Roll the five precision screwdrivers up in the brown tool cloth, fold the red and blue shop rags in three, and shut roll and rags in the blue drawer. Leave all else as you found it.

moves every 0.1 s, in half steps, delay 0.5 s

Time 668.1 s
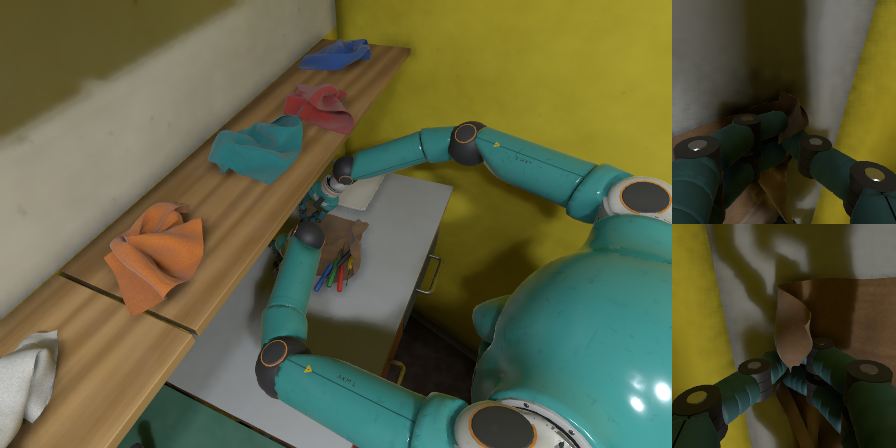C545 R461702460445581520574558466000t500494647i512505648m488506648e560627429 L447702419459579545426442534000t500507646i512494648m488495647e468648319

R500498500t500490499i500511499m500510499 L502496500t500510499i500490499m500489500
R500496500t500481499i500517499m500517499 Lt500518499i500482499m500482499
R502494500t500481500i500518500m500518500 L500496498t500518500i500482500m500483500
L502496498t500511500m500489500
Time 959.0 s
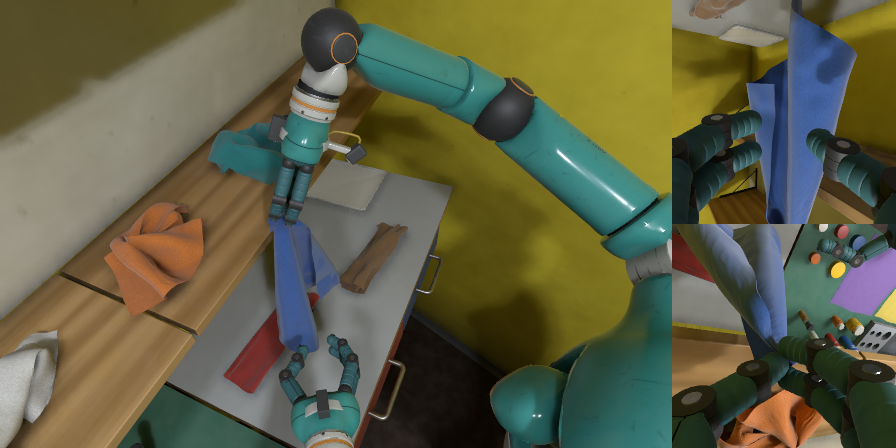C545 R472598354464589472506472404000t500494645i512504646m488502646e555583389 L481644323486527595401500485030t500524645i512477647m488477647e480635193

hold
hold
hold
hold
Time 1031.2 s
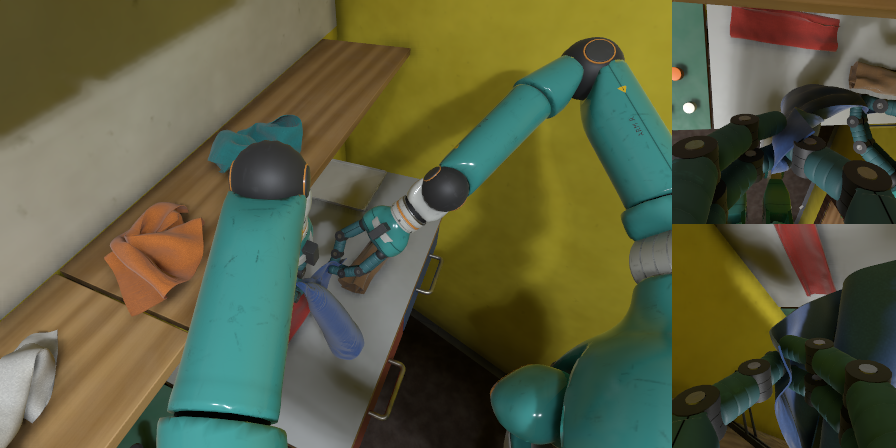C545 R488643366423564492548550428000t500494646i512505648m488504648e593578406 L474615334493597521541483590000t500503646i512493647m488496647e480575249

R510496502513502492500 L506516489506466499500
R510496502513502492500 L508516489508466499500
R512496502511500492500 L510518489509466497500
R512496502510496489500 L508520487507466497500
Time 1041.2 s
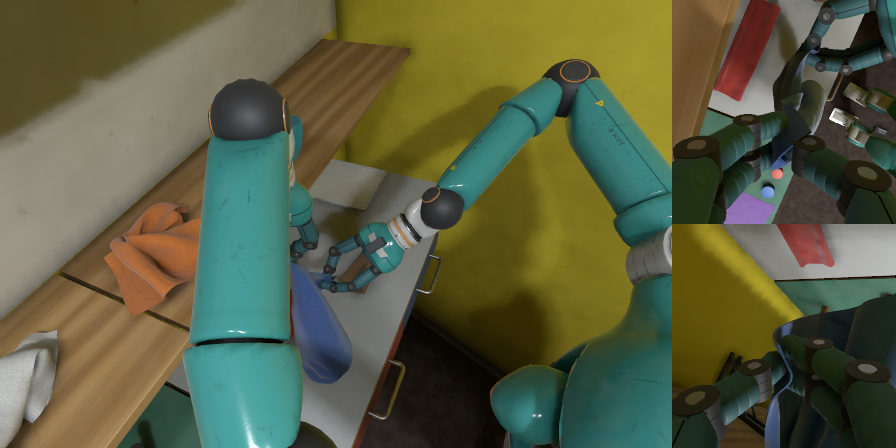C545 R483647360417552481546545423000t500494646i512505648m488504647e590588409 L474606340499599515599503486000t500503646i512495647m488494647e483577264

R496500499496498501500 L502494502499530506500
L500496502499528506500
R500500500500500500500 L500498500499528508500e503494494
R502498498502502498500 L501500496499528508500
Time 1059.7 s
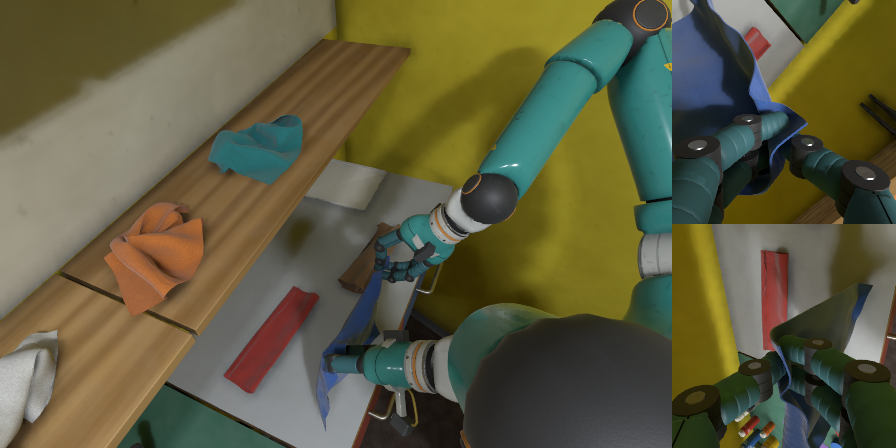C545 R508641362441579516572561467000t500495646i512504647m488504648e594559394 L487641317426558534433436463000t500501645i512495647m488492648e519542261

hold
hold
hold
hold
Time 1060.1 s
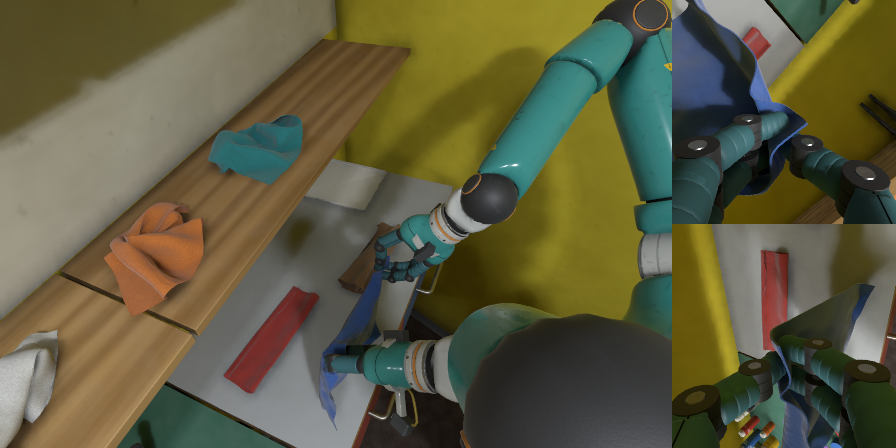C545 R508641362441579516572561467000t500495646i512504647m488504648e594559394 L487641317426558534433436463000t500501645i512495647m488492648e519542261

hold
hold
hold
hold
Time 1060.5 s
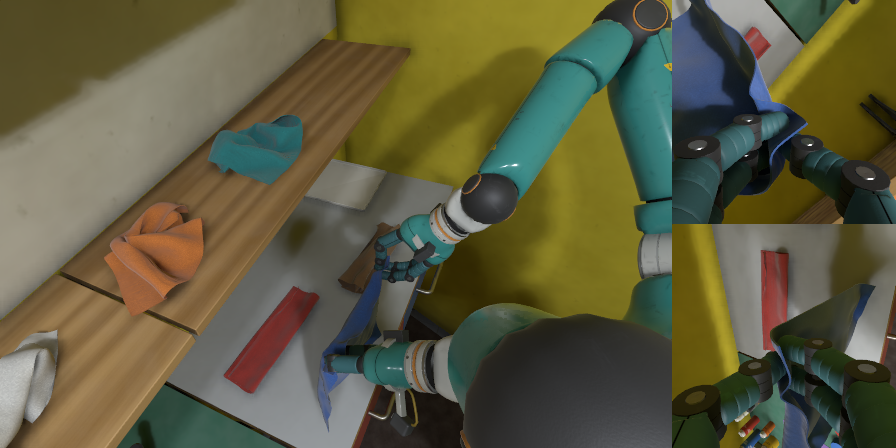C545 R508641362441579516572561467000t500495646i512504647m488504648e594559394 L487641317426558534433436463000t500501645i512495647m488492648e519542261

hold
hold
hold
hold
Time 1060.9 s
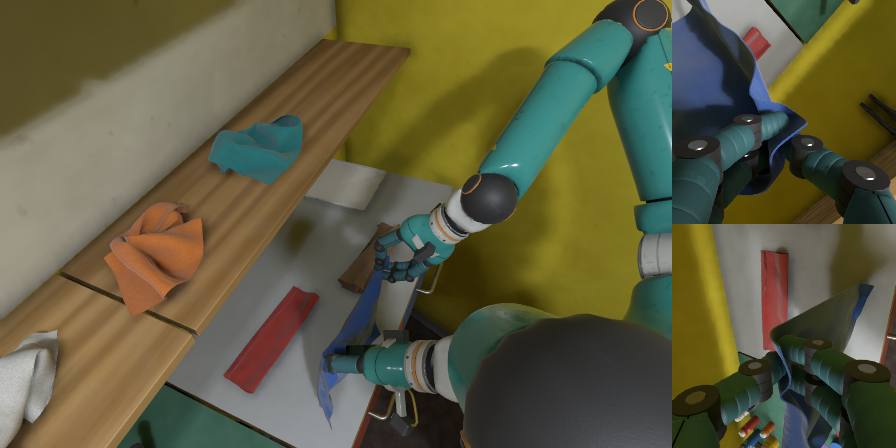C545 R508641362441579516572561467000t500495646i512504647m488504648e594559394 L487641317426558534433436463000t500501645i512495647m488492648e519542261

hold
hold
hold
hold
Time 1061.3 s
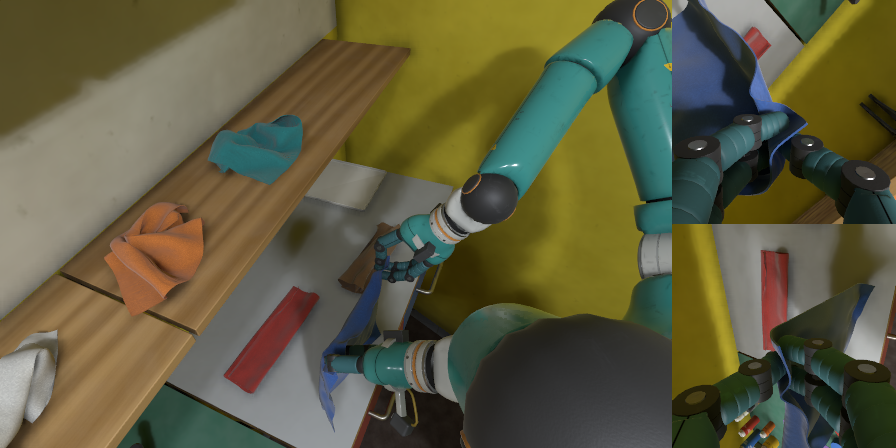C545 R508641362441579516572561467000t500495646i512504647m488504648e594559394 L487641317426558534433436463000t500501645i512495647m488492648e519542261

hold
hold
hold
hold
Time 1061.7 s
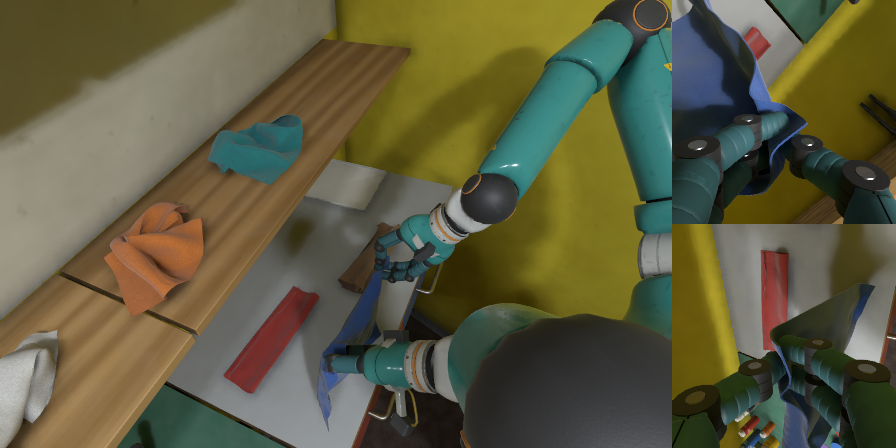C545 R508641362441579516572561467000t500495646i512504647m488504648e594559394 L487641317426558534433436463000t500501645i512495647m488492648e519542261

hold
hold
hold
hold
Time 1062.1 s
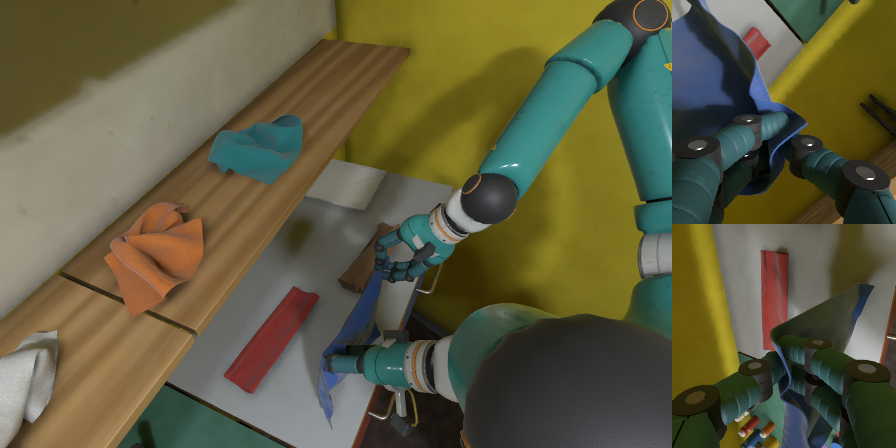C545 R508641362441579516572561467000t500495646i512504647m488504648e594559394 L487641317426558534433436463000t500501645i512495647m488492648e519542261

hold
hold
hold
hold
hold
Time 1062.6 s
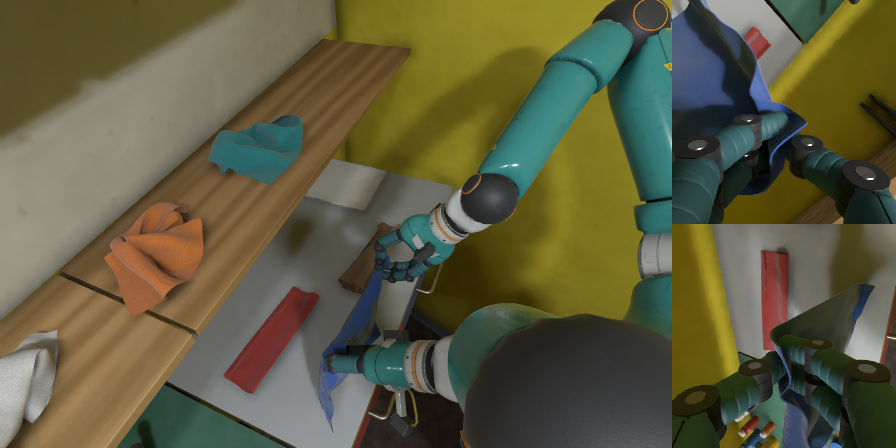C545 R508641362441579516572561467000t500495646i512504647m488504648e594559394 L487641317426558534433436463000t500501645i512495647m488492648e519542261

hold
hold
hold
hold
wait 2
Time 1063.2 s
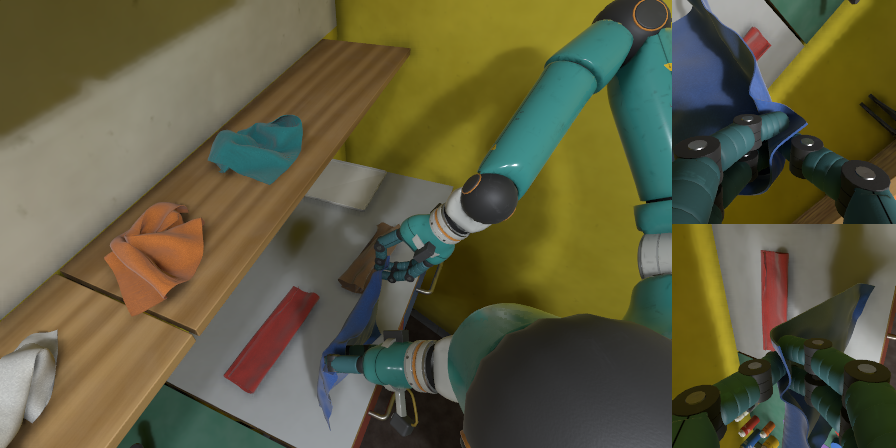C545 R508641362441579516572561467000t500495646i512504647m488504648e594559394 L487641317426558534433436463000t500501645i512495647m488492648e519542261

hold
hold
hold
hold
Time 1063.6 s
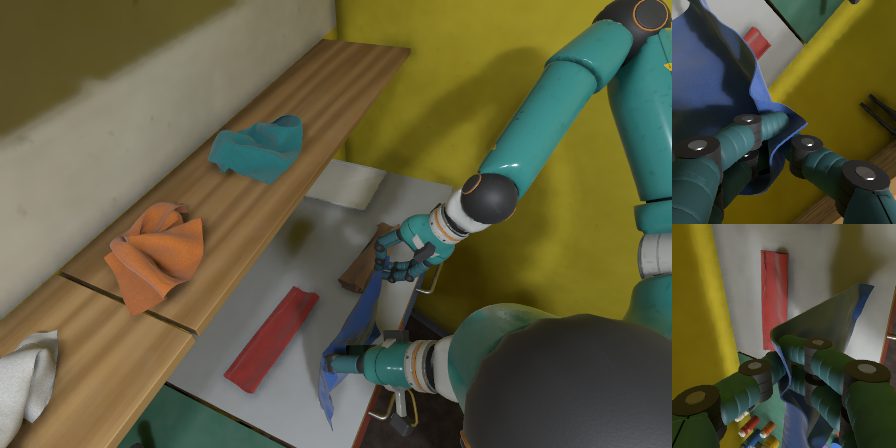C545 R508641362441579516572561467000t500495646i512504647m488504648e594559394 L487641317426558534433436463000t500501645i512495647m488492648e519542261

hold
hold
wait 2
R502502500 L502502498
R504504501498500498500 L505504495498502500500
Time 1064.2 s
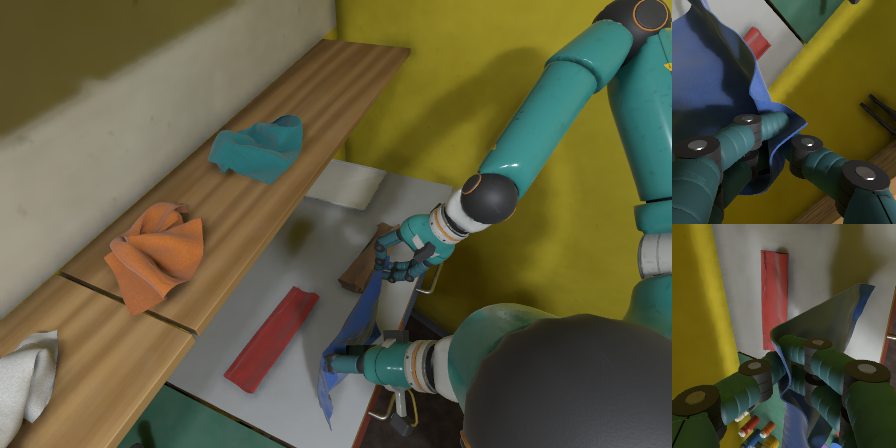C545 R508641362441579516572561467000t500495646i512504647m488504648e594559394 L487641317426558534433436463000t500501645i512495647m488492648e519542261

R506504501 L507508491496504501500
R508506499498500498500 L510508489496504501500
R508508499499500496500 L512510490496504501500
R508508499 L512510490495504503500
R508506499498500498500 L510510489493504503500
R508506499498500498500 L512510490494504501500e517498511
R506506499 L511510494496504501500e557488523
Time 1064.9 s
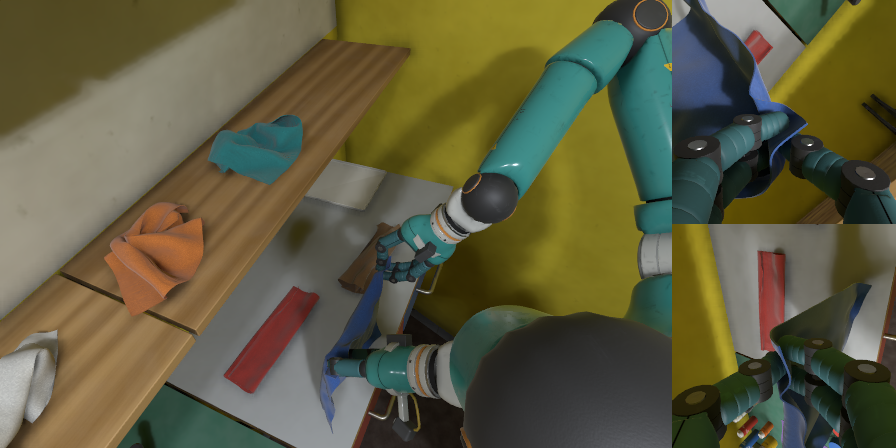C545 R509641362442580516573560466000t500495646i512504647m488504648e595560394 L488642316426558534433435465000t500501645i512495647m488492648e519542262

R506504499500500498500 L507506495498502502500e594484533
L503502496e572488521
Le531494507
hold
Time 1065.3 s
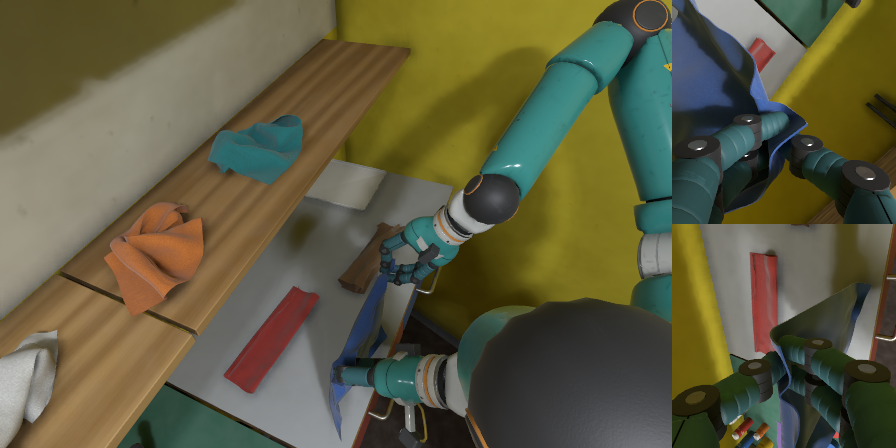C545 R511643361444581515574557465000t500495646i512504647m488504648e595560395 L490644313426558534433433470000t500501645i512495647m488492648e520543263

hold
hold
hold
hold
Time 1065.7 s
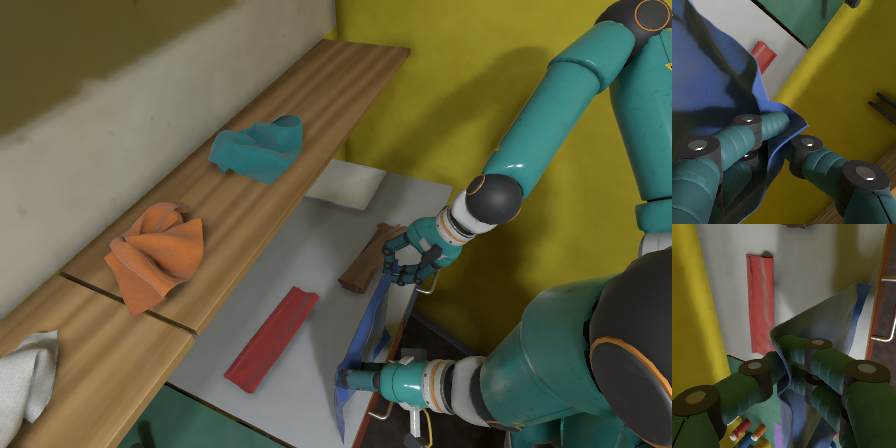C545 R512644361444582515575557466000t500495646i512504647m488504648e595560395 L492645313426558534433432471000t500501645i512495647m488492648e534540268

L502498500
hold
hold
hold
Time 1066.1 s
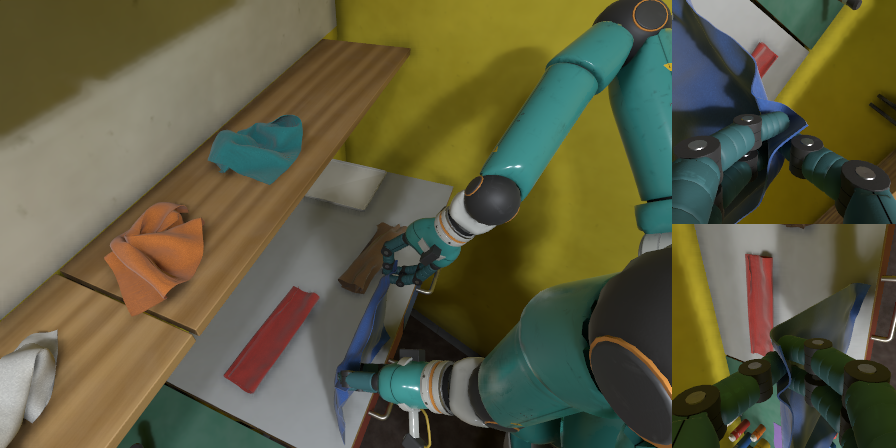C545 R512644361445582515575557465000t500495646i512504647m488504648e595560394 L491645312426558534433432471000t500501645i512495647m488492648e535540269

hold
hold
hold
hold
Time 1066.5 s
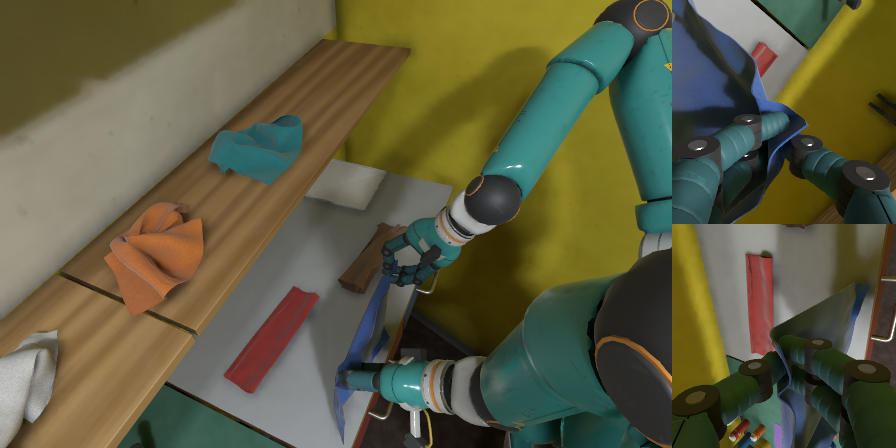C545 R512644361445582515575557466000t500495646i512504647m488504648e595560394 L492645312426558534433432471000t500501645i512495647m488492648e535540268

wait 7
R502510500 L496512501498502502500e474512508
R502520500 L494524501495504503500e453520515
R500528502 L491532503494504501500e458526522
R497524504 L491528503496504501500
R491522505501500504500 L485526506495504503500
R483522507505500509500 L478522509495504503500
R478524509506500511500 L472522512495504503500
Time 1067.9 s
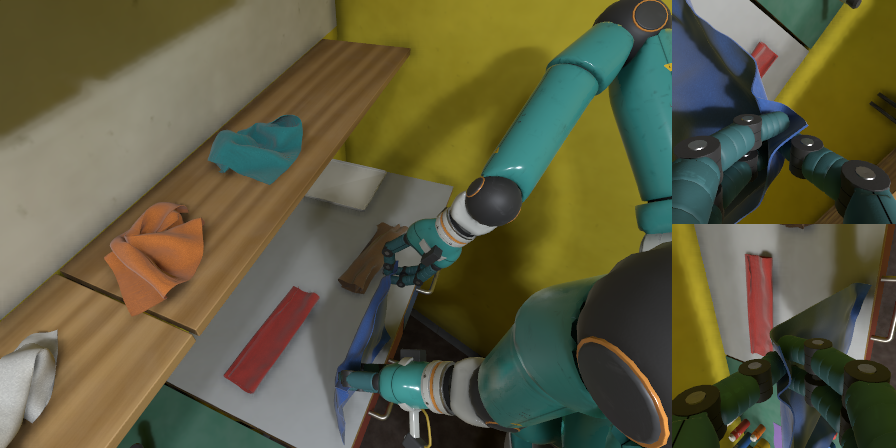C545 R512645361445582515575557465000t500495646i512504647m488504648e595560395 L491647313426558534433431473000t500501645i512495647m488492648e533541269

R476524510506500513500 L470522513496504501500
R470526513506500513500 L465526517
R463528516506502511500 L458528520
R459530518506502511500 L454530519
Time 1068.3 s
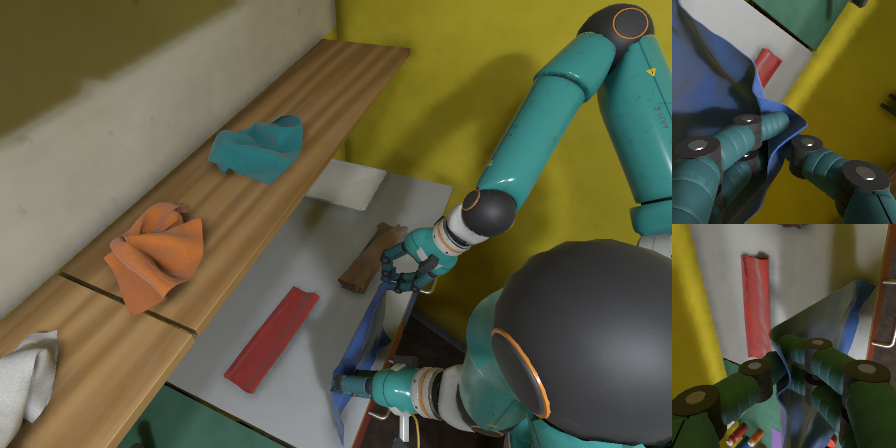C545 R511650362443581515574558466000t500495646i512504647m488504648e591563396 L489652314426558534434429477000t500501645i512495647m488492648e526546274

R458532520506502511500 L454532519
R460532520506502511500 L460532520e486528524
R465532517507502509500 L465530519
R467532517507502507500 L467528517
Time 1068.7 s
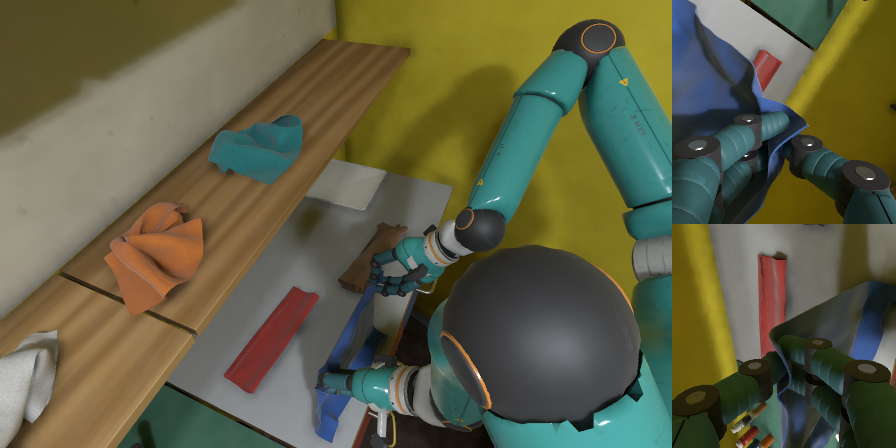C545 R505656365436575519568566469000t500495646i512504647m488504648e585568398 L482658317426558534434428480000t500501645i512495647m488492648e521550277

R467534515505502507500 L465532515
R465534517505502509500 L465532517
R465534517505502507500 L465532517
R467538517503502505500 L465534517
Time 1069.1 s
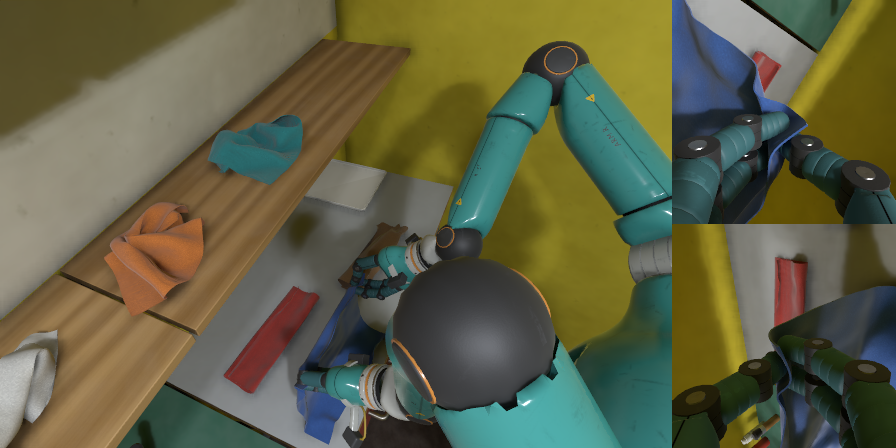C545 R496662369431568523562573471000t500495646i512504647m488504648e577575399 L472664321426558534434428480000t500501645i512495647m488492648e515557281

R465542519504502503500 L465536517e470542509
R465546519502502500500 L463540518e463546504
R465544517502502498500 L465540519e462546500
R471540514502502498500 L469536515e467542501
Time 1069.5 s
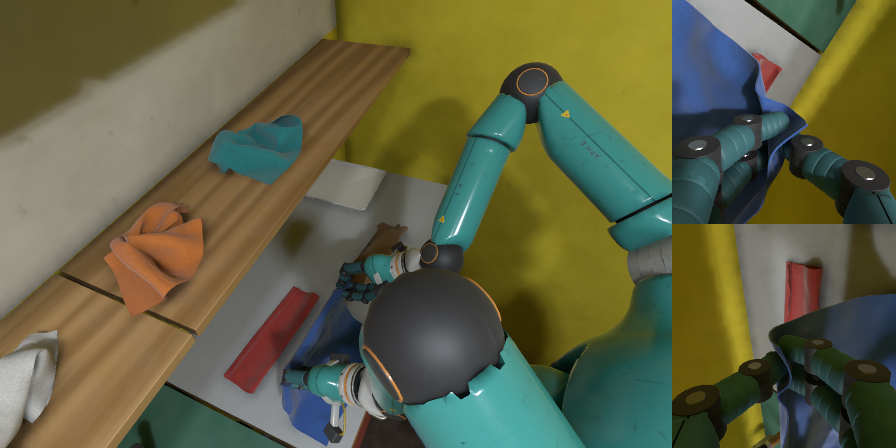C545 R488669372428563527558577473000t500495646i512504647m488504648e570583399 L465671324426558534434428480000t500501645i512495647m488492648e510564285

R478536513502504498500 L476532512e475536502
R480534511 L478530511e478534500
R480530511502504500500 L480526511e482532499
R487522506 L487520506e488522500
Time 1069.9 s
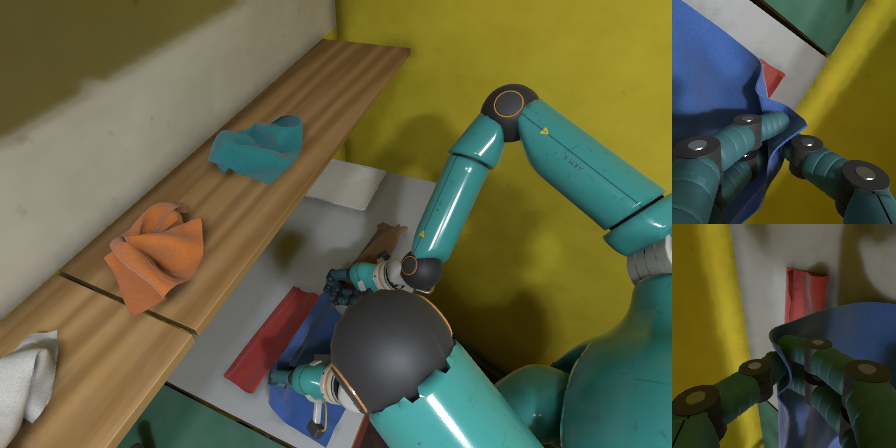C545 R481679376427562529556578474000t500495646i512504647m488504648e563591399 L457679328426558534434428480000t500501645i512495647m488492648e503572286

Le496508501
hold
hold
L500498500
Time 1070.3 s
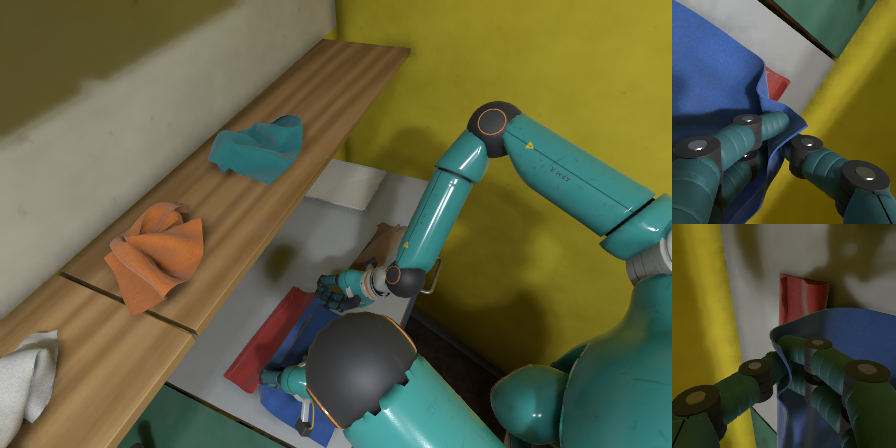C545 R476686379428562532557578474000t500495646i512504647m488504648e558597397 L451686331426558534434428480000t500501645i512495647m488492648e498580286

hold
hold
R498500500 L498500500
hold
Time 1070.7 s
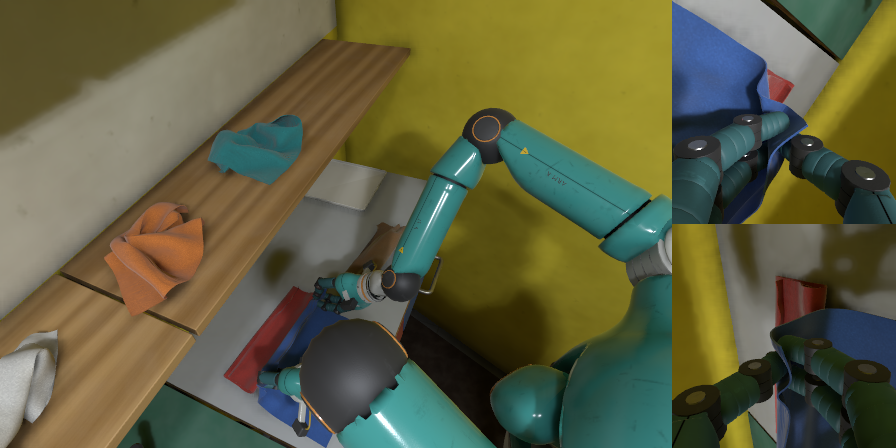C545 R475688379429562533556578474000t500495646i512504647m488504648e556600396 L450688332426558534434428480000t500501645i512495647m488492648e496583287

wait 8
R502508500500502500500 L502506498498500500500
R502514498 L503514496498500498500
R501516496500504500500 L501516496499500496500
R501516496500504498500 L501516496499500496500
R507520493499504496500 L505518495499500496500
R514522490495504493500 L511522492497498491500
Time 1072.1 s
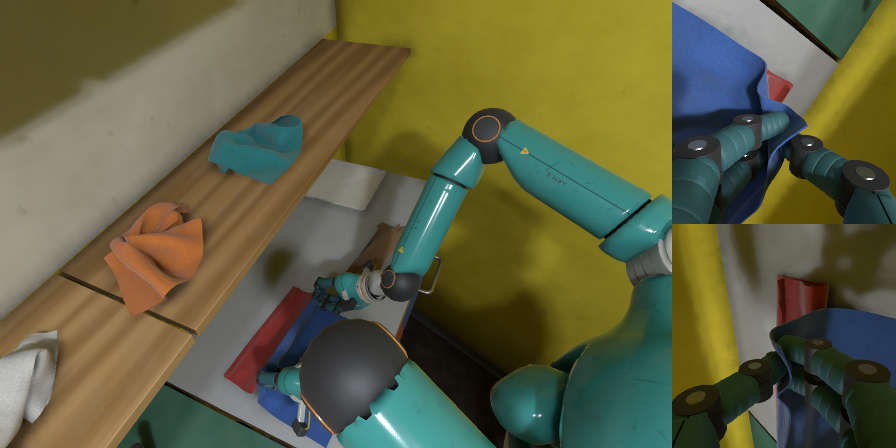C545 R474688379429562533556578474000t500495646i512504647m488504648e556600396 L450688332426558534434428480000t500501645i512495647m488492648e496583286

R516524488495504491500 L514524490498498489500
R516524488496502489500 L512524490497498491500
R513524492495500491500e491502493 L509524491497498491500
R509520493497500493500 L509520493499498494500
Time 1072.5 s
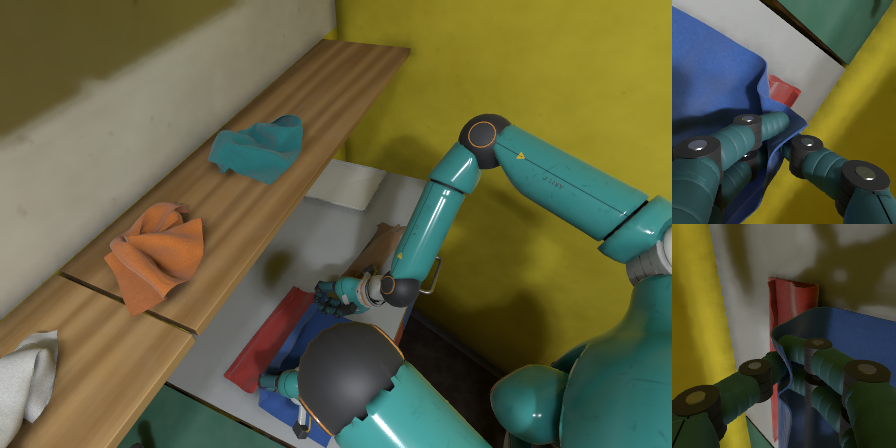C545 R475691379430562534556578473000t500495646i512504647m488504648e555602395 L451691331428560533432429481000t500501645i512495647m488492648e495585287

R509520493497500493500 L509518493499498494500
R509520493497500493500 L509518493499500494500
R509522495497500495500 L507520493499498492500
R509520495497500495500 L507518493499498494500
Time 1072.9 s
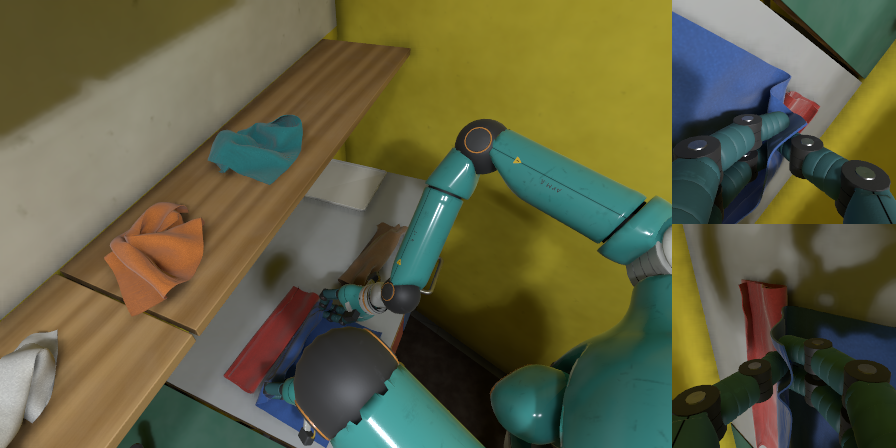C545 R478696376435568534560574469000t500495646i512504647m488504648e553604394 L453696329431565532428433481000t500502645i512495647m488492648e494587287

R505512497 L505510497
L502504498
hold
R500500500
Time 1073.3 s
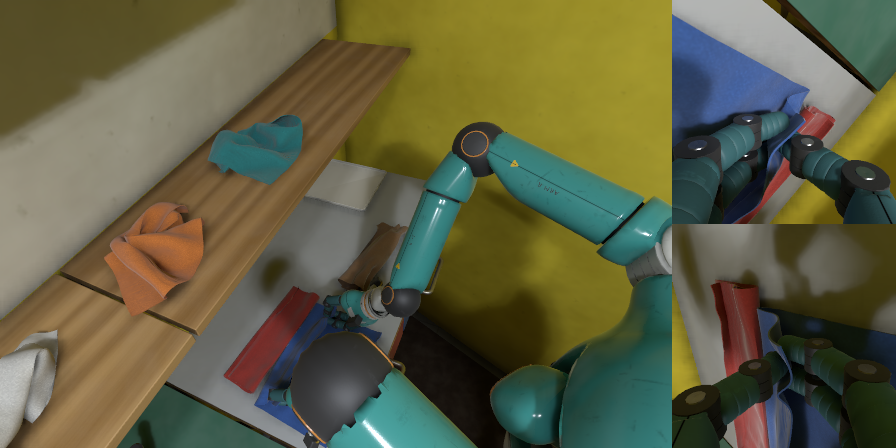C545 R480701375438571532563570467000t500495646i512504647m488504648e552605393 L455700328434569530425437481000t500502646i512495647m488492648e493589286

hold
hold
R504500499502500502500 L505500497500500502500
R507500497503500505500 L509500495501502504500
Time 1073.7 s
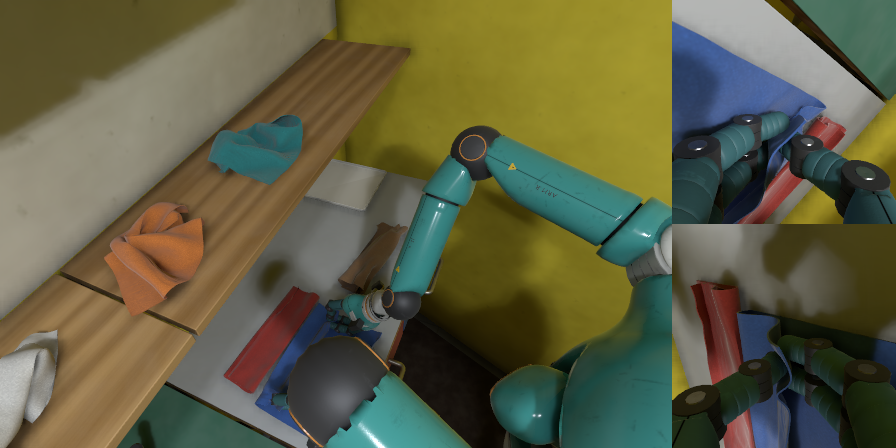C545 R481704374439573531565568466000t500495646i512504647m488504648e552606393 L456703327436571529423439481000t500502646i512495647m488492648e492590286

R509500497505502507500 L511500494501502506500
R509500497505502509500 L511500494501502506500
R509502497505500509500 L513500494501502506500
R507502497505500507500 L511502494501502506500
R504500499503500505500 L507502495
hold
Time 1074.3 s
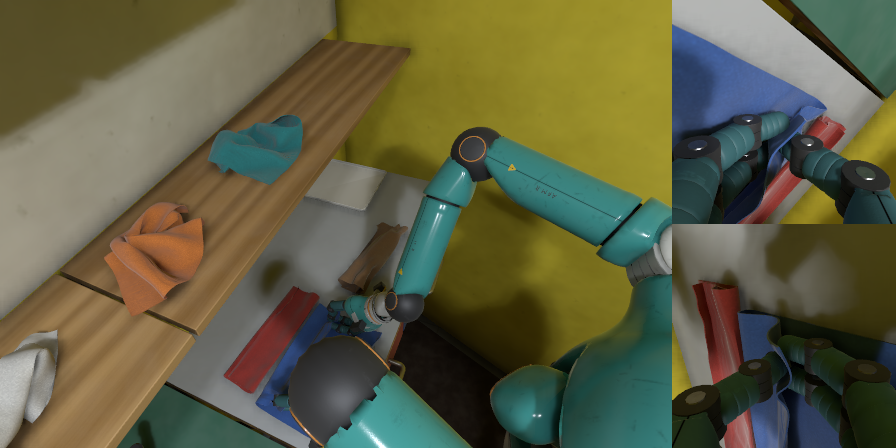C545 R482704374438571532563570467000t500495646i512504647m488504648e552607393 L457703326435569530425437481000t500502646i512495647m488492648e492590287

hold
hold
R498502502 L496500501
R493500503 L491498503
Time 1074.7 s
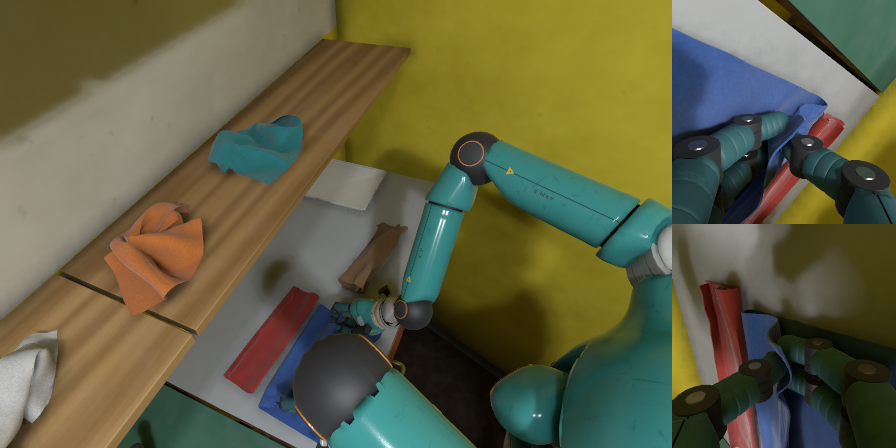C545 R483704373434566535559575469000t500495646i512504647m488504648e552610394 L460703325432566532427434482000t500502645i512495647m488492648e493592288

R491498505 L487498504
R491498505 L489498504
L493500503
hold
hold
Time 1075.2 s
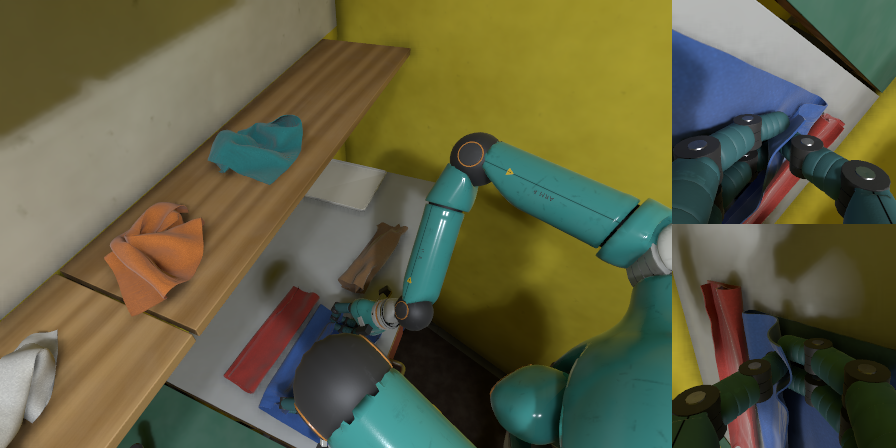C545 R483704373433566535559575470000t500495646i512504647m488504648e552610394 L459703325432566532427434482000t500502645i512495647m488492648e493592288

hold
R500498500t500512494i500491495m500489494 L500498498t500490494i500508496m500513494
R500496500498500498500t500500497i500502498m500501497 L500496498498500498500t500503498i500498498m500502497
R500494500t500486500i500515500m500514499 Lt500513499i500486499m500489498
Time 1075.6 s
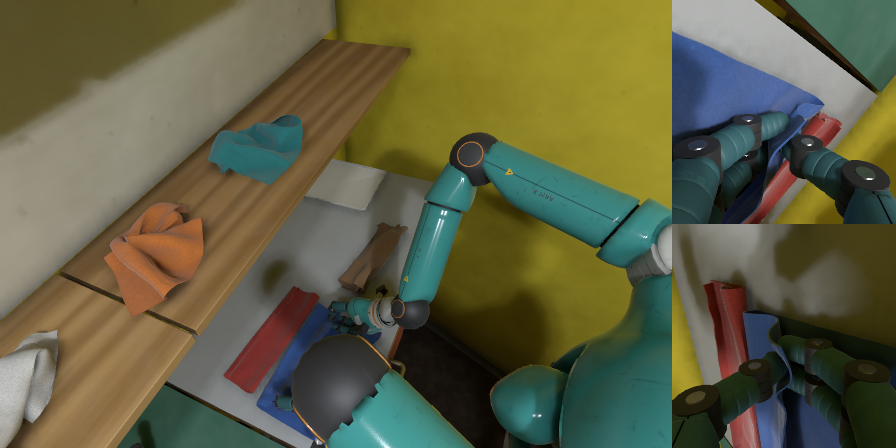C545 R482703374433566535559575470000t500495646i512504647m488504648e552610394 L458703326432566532427434481000t500502645i512495647m488492648e493592288

R500496500498500498500t500481500i500518500m500518499 L500496500498500498500t500518500i500482500m500485499
R500496500498500498500t500483501i500517500m500517500 L502496500498500498500t500521501i500483501m500485500
R502496498498500498500t500492500 L502494500498500498500t500512501i500491501m500492500
R502500498499500496500i500510501m500508501 L502496500i500497500
R502500498i500508501 L500496500498500498500
R502500498498500498500i500507501m500505501 L500496500499500496500
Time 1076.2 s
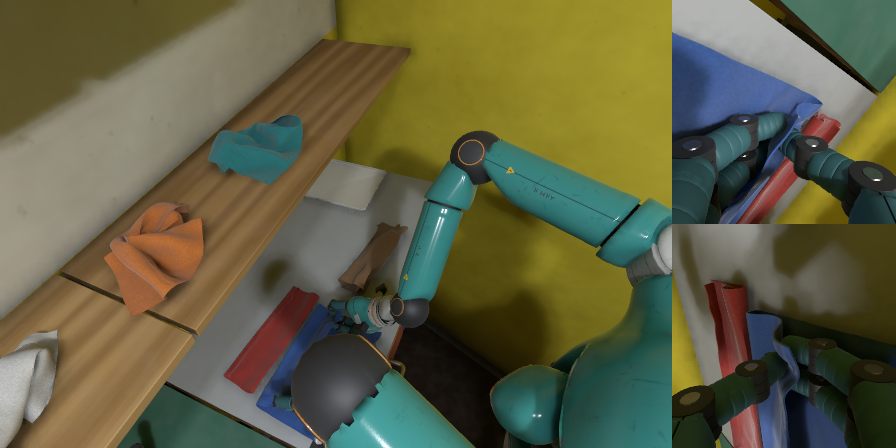C545 R482703374434567535559574469000t500492645i512508646m488508646e552609394 L457702325432567531427434482000t500506644i512491646m488491646e493591287

R505498497496500497500i500506501 L502494498
R513496492495500491500 L511492494503494492500
R522494487492498485500m500501500 L522492487506490487500
R527492484491500482500m500498500 L527492484506488485500
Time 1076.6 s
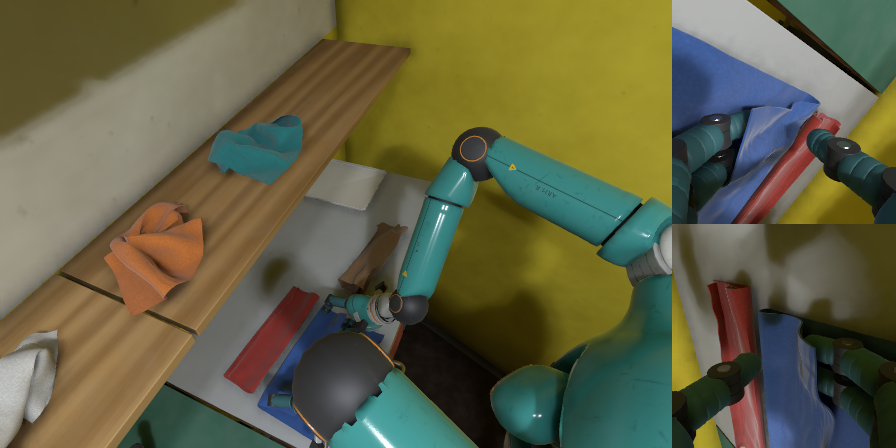C545 R482701374435568534561573468028t500476645i512521646m488522646e552607394 L458701325433568530426435482030t500524645i512477647m488477646e493589287

R527490484491500482500i500497500m500497500 L529494484506486485500
R525492486491500482500i500496500 L524492488508482485500
R522492489491500482500i500496500m500498500 L520492487511478483500
R520494487491500482500 L518492489513476482500
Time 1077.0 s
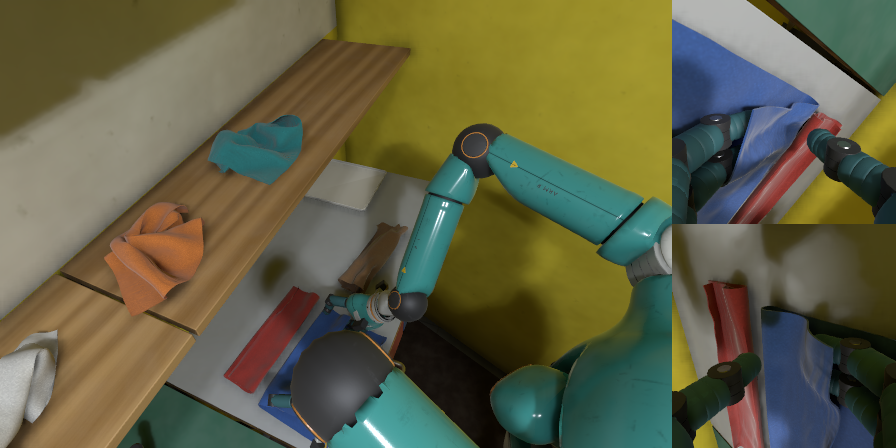C545 R483701373438572532563570467033t500476645i512526647m488526647e553605394 L459700325436571529424438481031t500524645i512477646m488477646e493587286

R520492487491500482500 L518492489513476482500
R520494489491500480500 L520492489513476482500
R520494491491500482500 L520494491513478484500
R511496494494500489500 L511496496508486489500
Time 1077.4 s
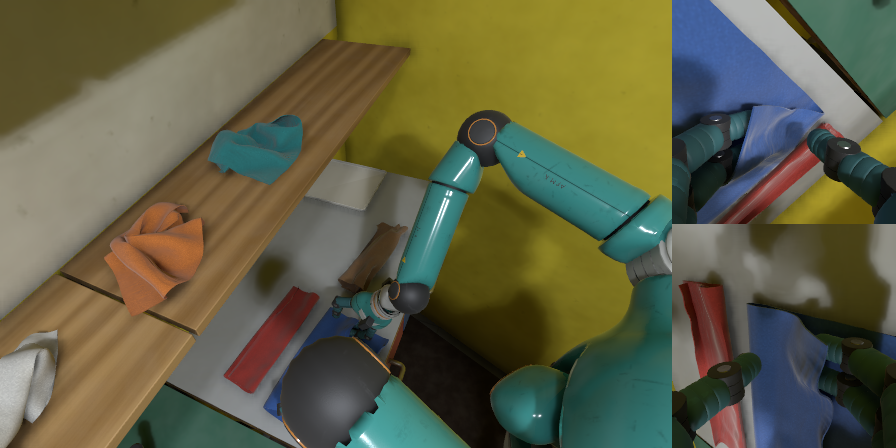C545 R489699370448581527572559463032t500476645i512525647m488524647e554599393 L465699322441576527420448469031t500524645i512477646m488477646e492583282

L503500496
R500500500
L500500500500500500500
Rt500496500i500504500m500504500 L500498502502498500500t500505500i500495500m500495500
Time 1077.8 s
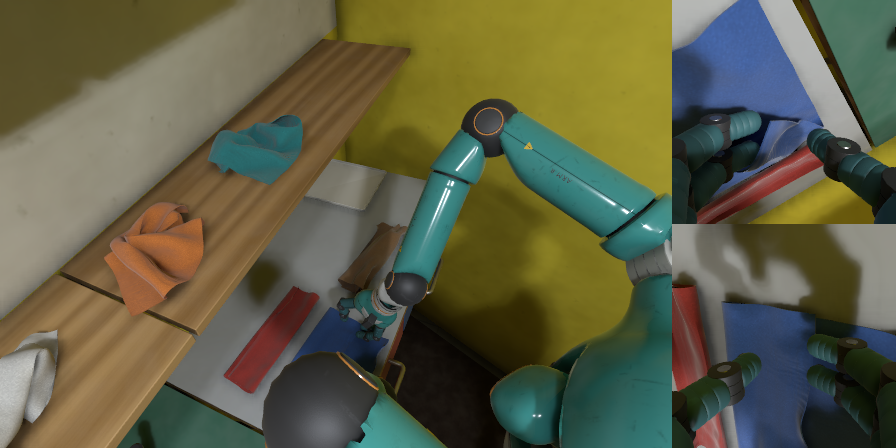C545 R494698367459589522579546459030t500476645i512523647m488523647e554593392 L469697319446581524421462451031t500524645i512477646m488477646e489581277

Rt500492500i500507500m500508500 L500488510507488497500t500509500i500491500m500491500
Rm500507500 L499480518516474490500
Rt500496500 L499484516535446483500t500505500
L499496506548422477500
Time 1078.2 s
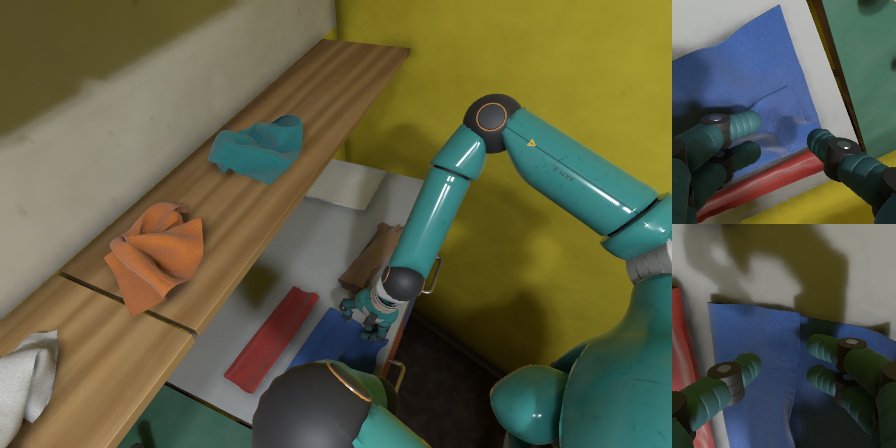C545 R495698366464591519581541458030t500476645i512523647m488523647e554591392 L471697318449582524423468445031t500524645i512477646m488477646e488580275

L498500500557410475500
L498498500559410473500
L500500500557410473500
L500500500557410473500
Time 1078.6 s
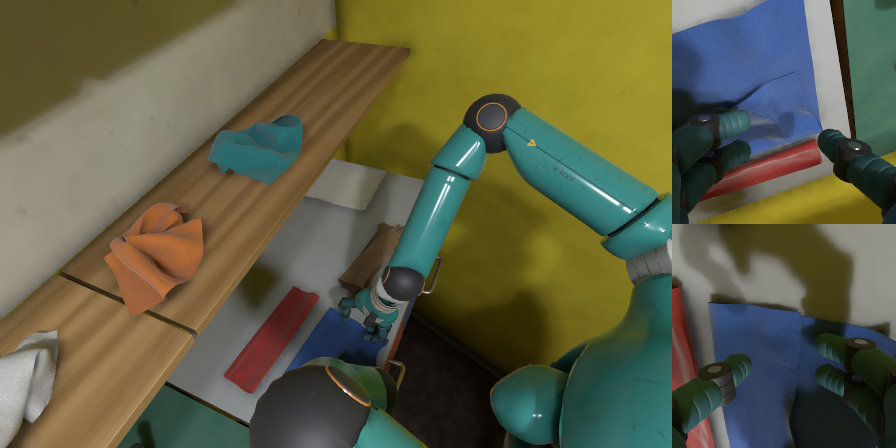C545 R495698366464591519581541458043t500469645i512529647m488530647e554591392 L470694321449583524431477432046t500532645i512469646m488469646e488579274

L500500500557410473500
L500500500557410473500
L500500500559408473500
L500500500559408475500e484548471
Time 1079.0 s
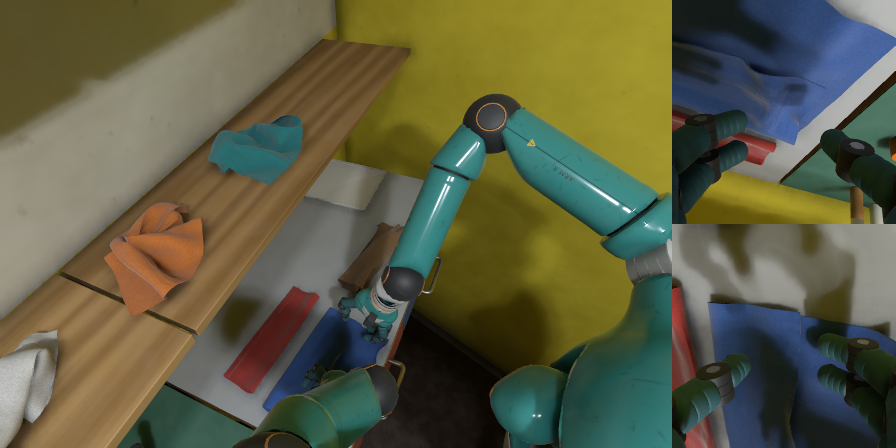C545 R495698366464591519581541458045t500469645i512530647m488530647e554591392 L470694321449582524488520403049t500533645i512468646m488468646e479588265

L500500500557408475500
L500500500557410473500
L498502498559410473500
L498502500559410473500
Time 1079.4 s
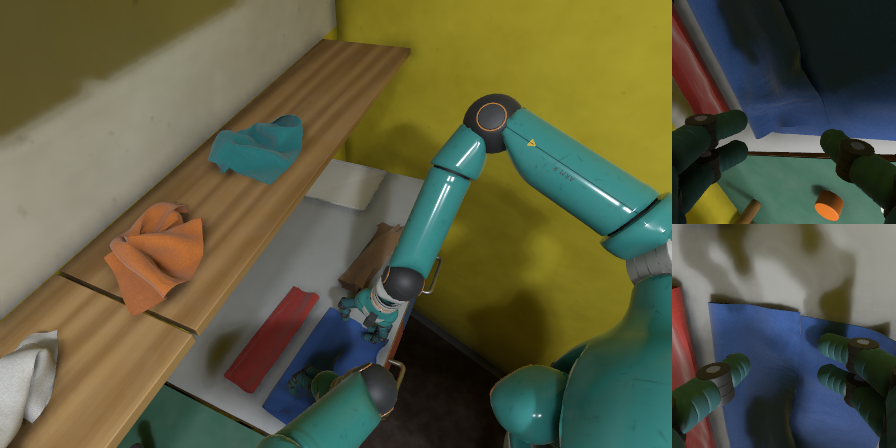C545 R495698366464591519581541458045t500469645i512530647m488531647e555591392 L471694321449583523554552434049t500533645i512468646m488468646e473598256

L500502500557408473500e497550479
L500500500557408473500
L500498502557410475500
L500502500557410475500
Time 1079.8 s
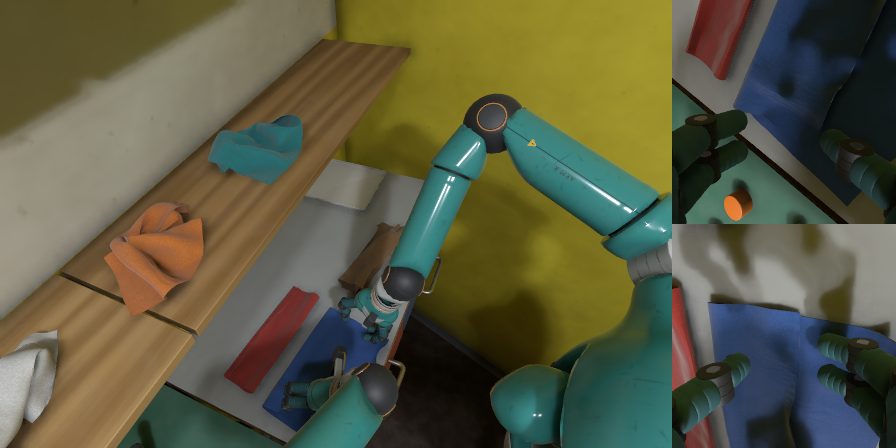C545 R495698366464591519581541458045t500469645i512530647m488531647e555591391 L471694321449583523586551507049t500533645i512468646m488468646e470609250

L500500500559408475500
L500500500559408473500
L500500500559408473500
L500502500557410473500e512556488
